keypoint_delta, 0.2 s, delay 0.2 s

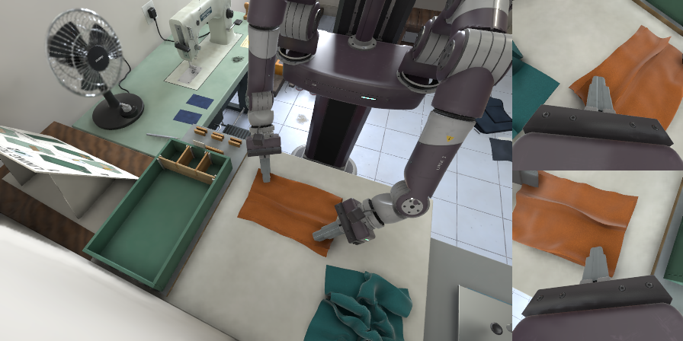R 5 636 388, 6 78 -62, -100 0 -10, 0. L 137 636 209, -75 65 -14, -18 0 98, 0. Base. Camera 657, -3 84 54, 100 4 0

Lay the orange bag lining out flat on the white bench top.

R499504499505499500496499499 L500505499499499505501499496 B500500500
